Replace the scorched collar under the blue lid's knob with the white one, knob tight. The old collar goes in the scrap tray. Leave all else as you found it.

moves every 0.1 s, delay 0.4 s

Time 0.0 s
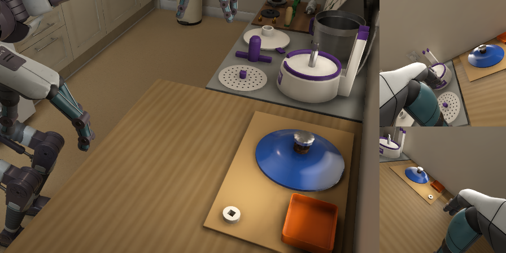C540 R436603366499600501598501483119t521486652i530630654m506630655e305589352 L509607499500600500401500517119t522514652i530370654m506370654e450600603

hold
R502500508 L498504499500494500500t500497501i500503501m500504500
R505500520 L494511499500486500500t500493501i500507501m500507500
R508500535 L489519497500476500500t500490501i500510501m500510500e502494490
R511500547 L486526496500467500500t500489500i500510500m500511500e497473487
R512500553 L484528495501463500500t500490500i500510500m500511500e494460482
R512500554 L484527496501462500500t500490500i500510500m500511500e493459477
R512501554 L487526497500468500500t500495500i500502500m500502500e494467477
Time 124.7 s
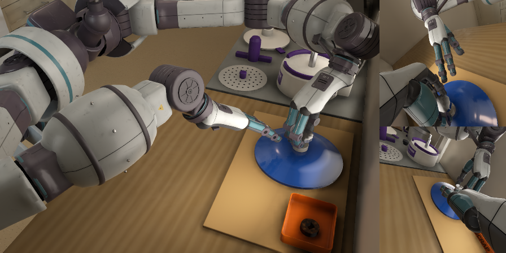C540 R517653404500600500595500530035t573628592i538677620m506690626e404612324 L566648416500600500574500567039t522472653i531413655m506413654e556617534

L503499501500491500500t500501500
L502500501499485500500i500500499m500500499
L501500501500476500500t500503500i500499500m500498500e500494525
L501500501500468500500t500506500i500494500m500494500
L500499500499463499500i499494500m500493500e497482533
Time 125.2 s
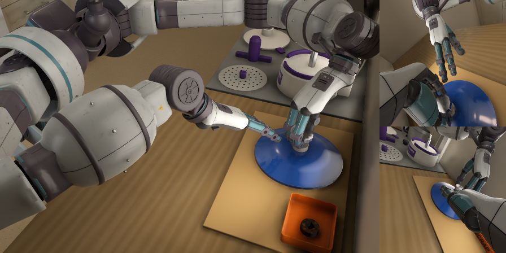C540 R517653404500600500595500530035t573628592i538677620m506690626e404612324 L566647417500600501572500569042t522473653i531410655m506411654e556617535

L500499499499460499500i499495500
L499499499499460500500i499499500m500498500e494473525
L499500499499462500500m500501500
L500500499499463499500
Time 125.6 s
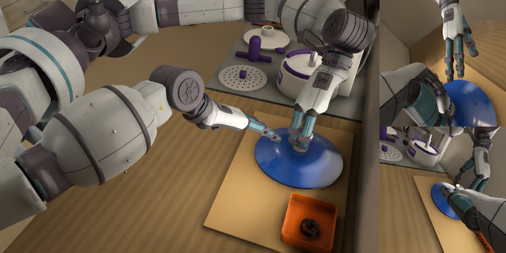C540 R517653404500600500595500530035t573628592i538677620m506690626e404613324 L566647417500600501546499589048t521476653i531407655m506408654e556614544

L500499499499462499500i500501500e493470503
L499500499499462499500
L499499499499462499500e494473487
L500502499500462499500
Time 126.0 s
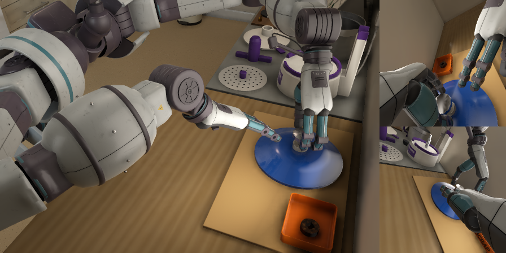C540 R517653405500600500595500530035t573628592i538677620m506690626e404613324 L566648416499600502489498599056t521480653i530403655m506403654e554604554

L502500498500460499500e494475474
L501499498500458499500
L500499499501455499500e492476458
L501499499501452499500
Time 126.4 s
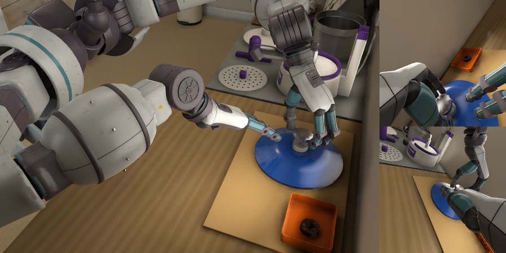C540 R517653405500600500595500530035t573628592i538677620m506690626e404612325 L566647416499600500438499578055t521480653i530404655m506404654e551592552

L502500499501449499500e490485446
L501501499501447499500
L501500500502445499500e489497443
L501500500502444500500
